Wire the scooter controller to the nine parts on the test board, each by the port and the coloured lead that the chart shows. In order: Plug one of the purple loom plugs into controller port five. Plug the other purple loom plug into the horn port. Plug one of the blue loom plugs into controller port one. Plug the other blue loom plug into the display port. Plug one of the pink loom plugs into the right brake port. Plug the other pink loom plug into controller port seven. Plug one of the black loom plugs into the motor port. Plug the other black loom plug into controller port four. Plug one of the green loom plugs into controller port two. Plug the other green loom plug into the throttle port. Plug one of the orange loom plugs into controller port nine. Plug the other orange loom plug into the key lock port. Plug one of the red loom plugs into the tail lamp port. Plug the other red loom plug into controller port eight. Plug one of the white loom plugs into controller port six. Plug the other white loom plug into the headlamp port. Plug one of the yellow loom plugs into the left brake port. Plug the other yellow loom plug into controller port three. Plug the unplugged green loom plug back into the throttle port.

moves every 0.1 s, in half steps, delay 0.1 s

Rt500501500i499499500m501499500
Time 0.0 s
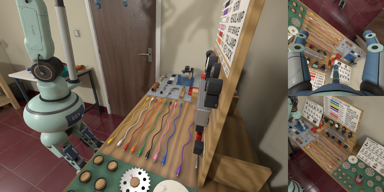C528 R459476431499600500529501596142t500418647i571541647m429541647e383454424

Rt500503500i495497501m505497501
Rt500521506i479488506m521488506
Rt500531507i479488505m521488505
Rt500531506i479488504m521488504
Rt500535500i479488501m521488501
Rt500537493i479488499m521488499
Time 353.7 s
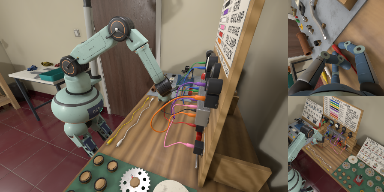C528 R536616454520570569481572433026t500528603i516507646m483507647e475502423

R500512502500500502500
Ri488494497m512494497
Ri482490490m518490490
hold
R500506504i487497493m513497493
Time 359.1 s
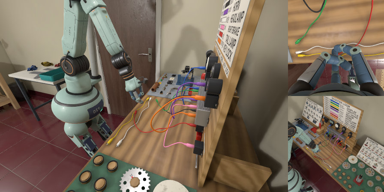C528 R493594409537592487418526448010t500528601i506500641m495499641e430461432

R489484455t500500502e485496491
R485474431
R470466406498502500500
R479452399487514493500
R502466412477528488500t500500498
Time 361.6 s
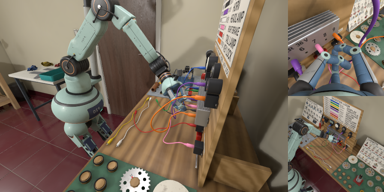C528 R538573359533547418409539486010t500528602i506500641m495500641e459481426

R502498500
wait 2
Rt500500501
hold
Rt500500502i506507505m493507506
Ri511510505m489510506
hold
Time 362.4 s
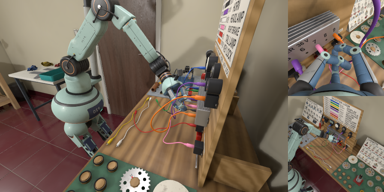C528 R538573359533547418409539486011t500528602i506500642m494500642e459481426

hold
Rt500500499
Rt500500498
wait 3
Rt500500501
Rt500500502
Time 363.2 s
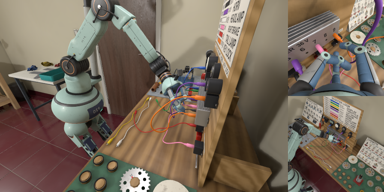C528 R538573359533547418409539486028t500528602i516509646m484510647e459481426

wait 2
R493490519
R484478537
R476466558
R469458574502498500500
R462452585504486504500
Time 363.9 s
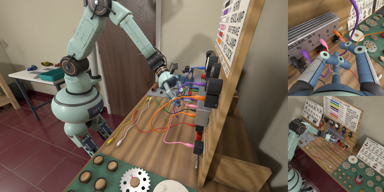C528 R534568369534547419409540485028t500529603i516509646m484510647e455476430

R458450587509472507500
R455458581515458511500
R457470571517448515500
R454484565517444519500
R452500557517444521500
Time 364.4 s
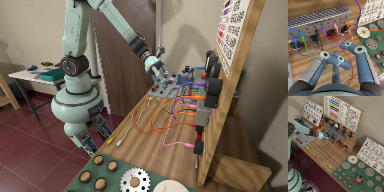C528 R523557391554559440416534458028t500529603i517509646m484510647e431460437

R449518552518444523500
R447532546518444525500
R454536535515452521500
R464534525515460519500
R465538522515462519500
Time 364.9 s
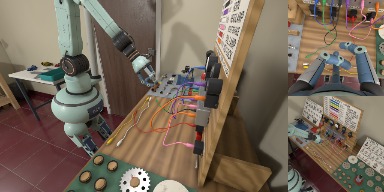C528 R511564405560576477438527426028t500528603i517509646m484510647e414455439

R459546523520456523500
R456554525524450524500
R455558521530448524500
R457560515534450524500
R460560505537454520500
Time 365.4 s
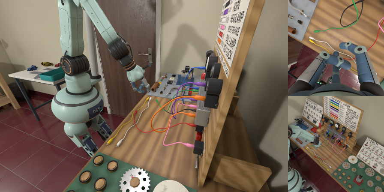C528 R500578412544588519468535412028t500528603i517509646m484510647e421457433

R460562497541456519500
R461564487543462515500
R458566477543470513500
R458566471537482512500
R460566471529494512500
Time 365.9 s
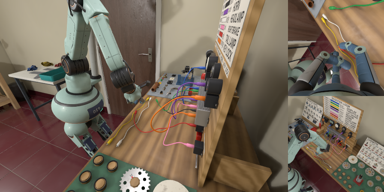C528 R487595411518576562490564424028t500529603i517509646m484510647e441473410

R471560480517500509500
R483550489506500504500
R494528496502500502500
R498510500
hold
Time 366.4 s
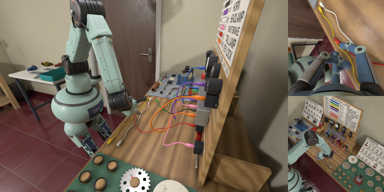C528 R482607407513569571487572432028t500528603i517509646m484510647e448487396

R500500500
hold
R505502512
R508508526500498500500
R508512530500496500500
R508516528500496500500
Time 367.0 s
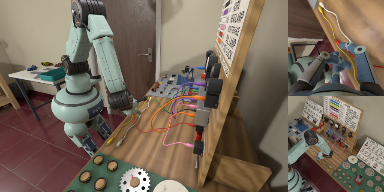C528 R482608410513570571488572432028t500528603i517509646m484510647e449487397

R508518524500496500500
R507520518
R507516512500498500500
R504510504500500500500
R510506499500512500500
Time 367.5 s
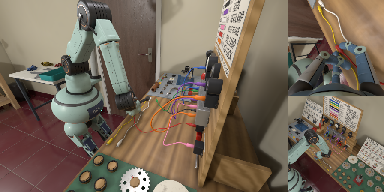C528 R484613416510569571490572431028t500528603i517509646m484510647e453490398

R516504497500522500500
R510506497498516500500
R500510500
R496514500500502500500
R498516500m500501499
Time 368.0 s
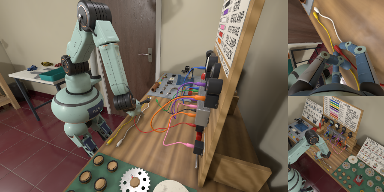C528 R487615415517570569483571432028t500529603i517509646m484509647e453491398

Rm500501500
R498506502500500500500
Rm499503501
Rm499504502
Ri490498501m499504501
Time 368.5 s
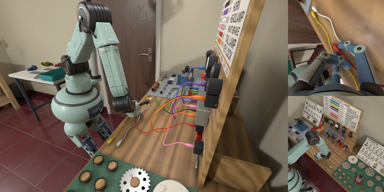C528 R486616415519570569482572432027t500528603i516505645m484508646e453492397

Ri481494490m504500501
R500506504i481493489m518491490
Ri482492488m518492490
Ri481496487
Ri479500487m515495491
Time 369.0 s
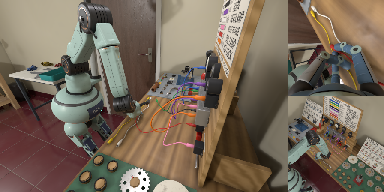C528 R486617415518570569482572432018t500528603i508497642m487504645e454492397

Ri479503488
Ri480503489
Rt500500499m515494492
Rt500500498i481503489
hold
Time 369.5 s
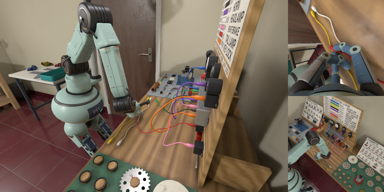C528 R486617415518570569482572432018t500528602i507496641m486505644e454492397

hold
hold
Rt500500501i489502496m510498500
Rt500500502i480500487m518493489
Rm519493488
Rm519493488
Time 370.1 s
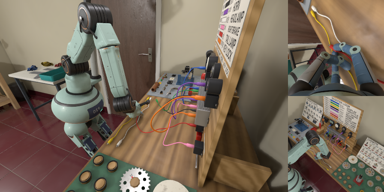C528 R486617415518570569482572432019t500528602i508496641m486505646e454492397

Rm518493490
Rt500500498i480502488m517493490
Ri480503489
hold
hold
hold
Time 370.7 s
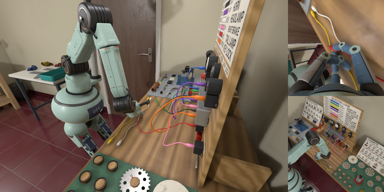C528 R486617415518570569482572432018t500528601i507495640m487504644e454492397

R500494500
R500488500
R502482494
R505478488
R513476483
R521476479
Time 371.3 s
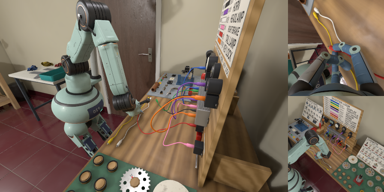C528 R487613414518570569482572432018t500528601i507495640m487504644e452490397

R528480474
R530484474
R519492485
R506498496
hold
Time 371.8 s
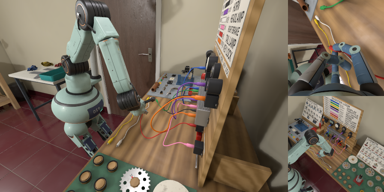C528 R493608408518570569482572432018t500528601i507495640m487504644e452490398

hold
R511504487500514500500
R520508477500528500500
R522512472500530500500
R522514472500528500500
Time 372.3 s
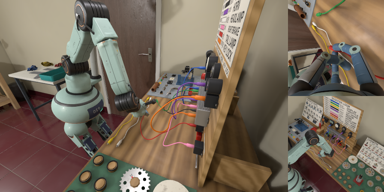C528 R496610405527570566473572436018t500528601i507495640m487504644e451490396

R515514483500520500500
R504516496500510500500
R498516502500504498500
R500512500
R500506500498500500500
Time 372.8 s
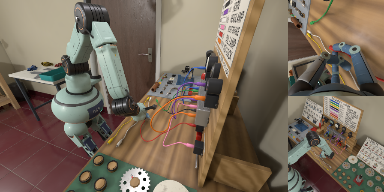C528 R499614402535569563466572440018t500528601i507495640m487504644e451493394

R500502500
hold
hold
R500506500
R500512500
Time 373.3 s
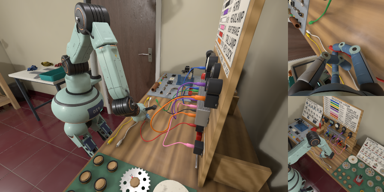C528 R499614402535570562466571439018t500528601i507495640m487504644e452493394

hold
hold
hold
Rt500500501i512506503m492505499
Ri510506501
Rm492505498
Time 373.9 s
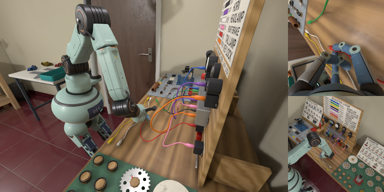C528 R499616402535570562466571439019t500528601i508495640m486505644e452494393

Rt500500501i512508503m494504501
Ri505508505m500501503
Ri501507504m503500503
Rt500500499i497504503m505499503
Ri496502501
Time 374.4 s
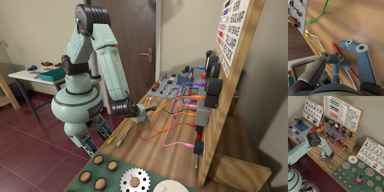C528 R499616402535570562466571439033t500528602i521507645m479510645e452494393

hold
Rm501500500
hold
Rt500500501
hold
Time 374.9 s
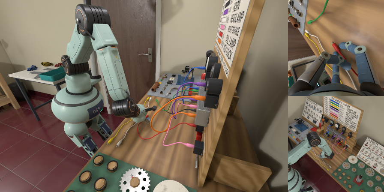C528 R499616402535570562466571439029t500528601i517509646m483509647e452494393

R500500500500502500500
R502500504500508500500
R505500510500512500500
R505506510500510500500
R502510506500508500500
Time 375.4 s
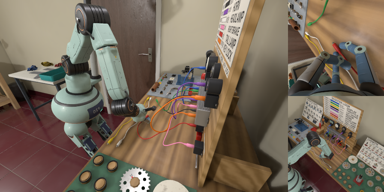C528 R499616403538570561463572441029t500529602i517509646m483509647e452493394

R500510502
Ri501504502m500504501
Ri501508503m499508502
Ri501512503m498511502
Ri501515503m498514503
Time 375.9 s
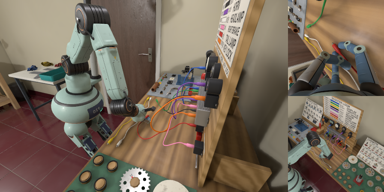C528 R499617403540570559461572442026t500528602i516506646m484506646e452493394

R502508502i502517503m497517503
R500512502
hold
Ri501502500m499502501
Ri502504500m499503501
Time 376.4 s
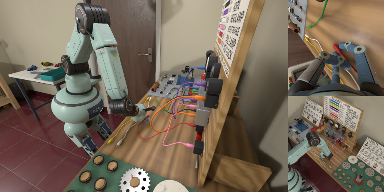C528 R500616403541570559461572442027t500529602i516508646m484508646e452493394

Ri502505501m499505502
Ri490500501m511499500
Ri483495493m517495493
Ri484496493
Ri489500494m510499495
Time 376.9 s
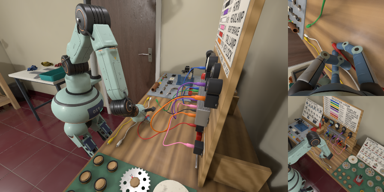C528 R499617403540570559461572442019t500529602i512502645m489503645e452494394

Ri490503495m510502496
Ri490503496
hold
R502502500
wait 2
Ri487497496m512497496
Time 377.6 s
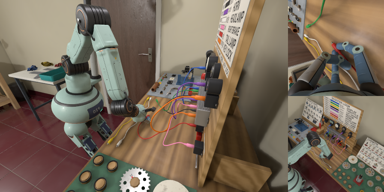C528 R500617403540570559461572442019t500529602i512503644m489502644e453494394

Ri481494488m519494488
hold
Ri481496488
Ri482499490m518498489
Rm518499490
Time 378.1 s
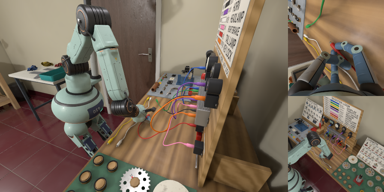C528 R500618403540570559461572442018t500528602i512499643m489499643e453494394

Rt500500499
hold
hold
R498486494
R495468486498502500500
R498446476490508499500
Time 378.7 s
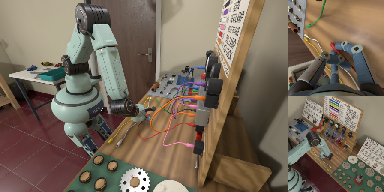C528 R499616402540570559461571442018t500529601i512499643m489499643e452493394

R502432468480512499500
R509426461466522504500
R515432459457532509500
R521444452453540509500
R524458446455544509500
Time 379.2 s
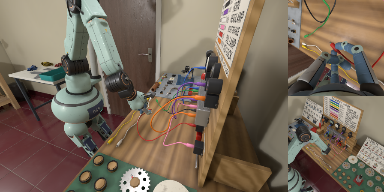C528 R502598391547584528446552434018t500528601i512499643m489499643e441475407

R524460444454546507500
R523456448456546503500
R523444456458548495500
R529432462455550489500
R536436469457550487500
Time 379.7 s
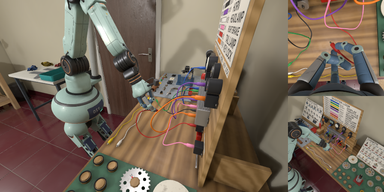C528 R508584376546584472418528449018t500529601i512499643m489499643e434464423

R552446472461548483500
R572464469461546481500
R584484466462544478500
R590498464468536478500
R586504464477524482500
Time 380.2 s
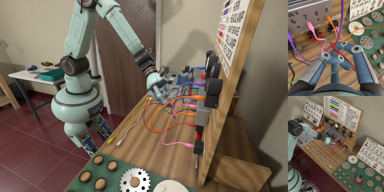C528 R525572366537559428407530477018t500528601i512499643m489499643e444468428

R566506469487512489500
R549506477494504494500
R527504486498500496500
hold
hold
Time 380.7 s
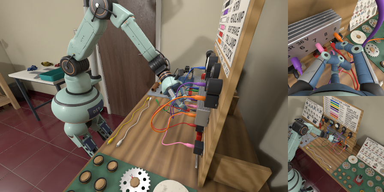C528 R538573359534551421408535483018t500529601i512499643m489500643e457479426

hold
hold
R510498499
R518496497500498500500
R516500495
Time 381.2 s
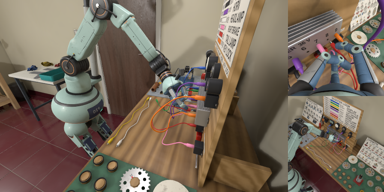C528 R539573359535550421408536482018t500528601i512499643m489500643e458480426

R512502495
R512502495
R510500497498500500500
R508500497492500503500
R508502497488500505500
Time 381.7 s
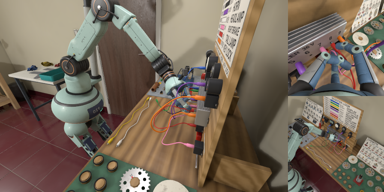C528 R542573358535550421408535481018t500529601i512500643m489501643e459481425

R510502497498500502500
R510500497508500497500
R508500497502500500500
R508502495492500503500
R508502497498498500500
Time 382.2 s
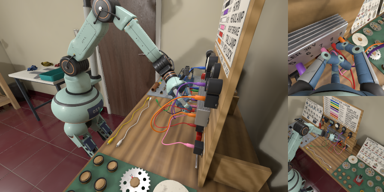C528 R543573358534549419408533481018t500528601i512502643m489502643e460482426

R506500498508498495500
R504500496510500495500
hold
hold
hold
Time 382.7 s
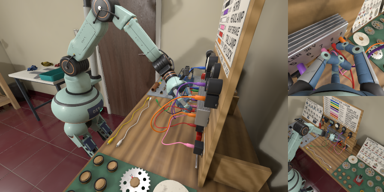C528 R543573358535551421408536482019t500529601i512502643m489502643e460482425

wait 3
Rt500500501i506504499m494504499
Rt500500499i508505499m492505499
Ri508505499m492505499
Ri510505499m491504498
Ri503503502m496503502
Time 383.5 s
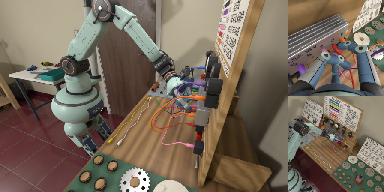C528 R543573358535551421408536482027t500528601i518506642m484507642e460482425

Rt500500501i498502504m500502504
Ri494500503m504500503
Rt500500502i495500503m503500503
hold
hold
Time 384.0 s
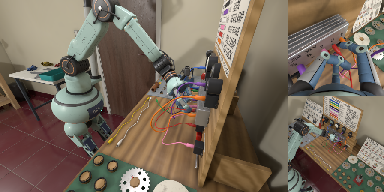C528 R543573358535551421408536482030t500529601i518509645m483510645e460482425

hold
R488498507495496490500m501500500
R479496513493494480500
R483498511495494484500
hold
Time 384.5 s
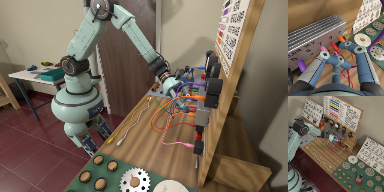C528 R541572360542545421412543478029t500529602i517509646m483510646e458480426

hold
hold
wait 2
Ri492496500m508495500
Ri482490490m517490490
Ri482490490m517490490
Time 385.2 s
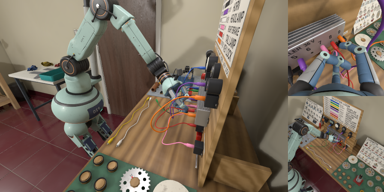C528 R541572360543544421413544477027t500529602i516509647m484509647e458480426

Ri483490488m517490488
Ri482493488m518493488
Ri481495488m519495488
hold
Rt500500498i481497488
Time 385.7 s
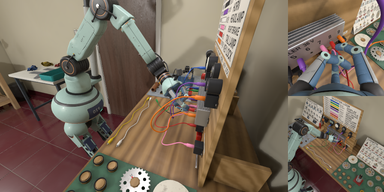C528 R540572359543544421413544477015t500528603i509501643m491501642e458480426

hold
hold
hold
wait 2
R506502494
R509504489
